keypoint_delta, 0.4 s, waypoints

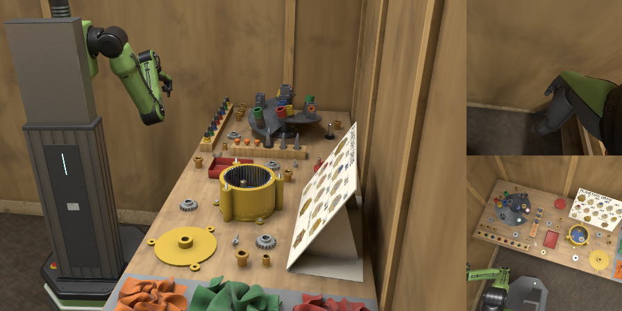R -358 686 2092, -1 99 -11, 54 10 84, 47, tips 15 5 124, 15 89 125, 6 44 74, -10 40 66. Base. Camera 782, -1 44 90, 100 2 0

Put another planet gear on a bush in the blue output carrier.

R602500513491505531524495487t500501500i500500500m500500500r500500500 B500500500
